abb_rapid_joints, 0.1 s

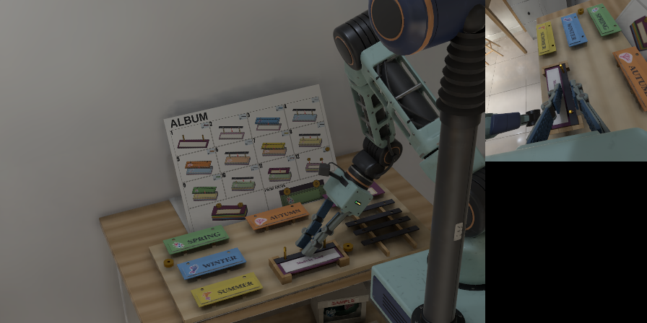R joints -18 50 -26 122 84 61 12, 414 149 63, -1 66 -75, 100 1 0, 22. Torso joints 410. Base. Camera -927 765 1214, 80 -28 -53, -36 -93 -5
MoveAbsJ [-17.6,50.2,-25.6,122.2,84.1,61.2,12.2], vmax, fine, tool0;
g_MoveTo 21.9;
Set_torso [410.4];
Set_base [0.0,0.0,0.0];

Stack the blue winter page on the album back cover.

MoveAbsJ [-17.8,49.3,-25.8,122.5,83.5,61.2,12.8], vmax, fine, tool0;
g_MoveTo 29.7;
Set_base [-0.2,-0.1,0.0];
